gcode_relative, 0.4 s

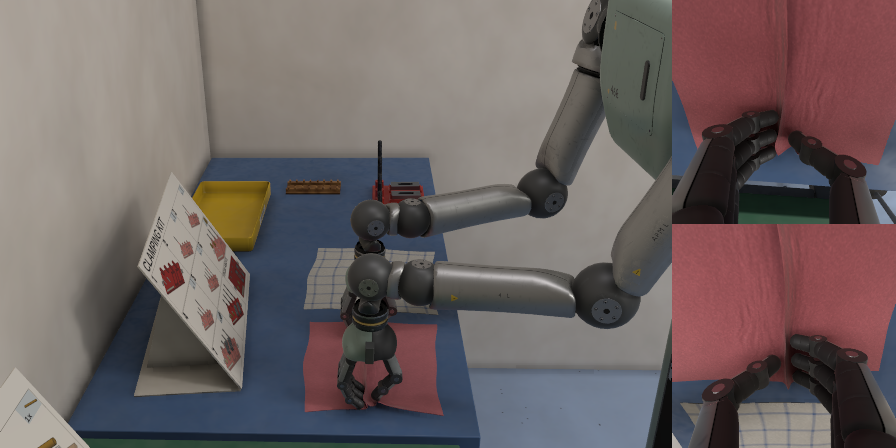R 545 -115 856, 3 0 -100, 100 -6 3, 11, tips 0 -13 141, 23 16 144, 0 16 144, -23 16 144. L 559 103 856, 2 0 -100, -100 7 -2, 12, tips 0 14 142, 23 -15 145, 0 -16 145, -23 -15 145. Base. Camera 632 1168 1699, -2 -90 -43, -100 3 -2

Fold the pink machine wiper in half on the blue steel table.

T1 G91 G1 X2.8 Y0.0 Z5.2 A0.1 B-0.6 C0.0 S27.9
T1 M100 (thumb) 0.0 -10.7 4.3
T1 M100 (index) 0.0 7.1 2.6
T1 M100 (middle) 0.0 7.1 2.6
T1 M100 (ring) 0.0 7.4 2.6
T2 G91 G1 X2.7 Y-0.5 Z4.4 A-0.1 B-0.3 C0.0 S12.4
T2 M100 (thumb) 0.0 3.7 2.5
T2 M100 (ring) 0.0 0.8 1.0
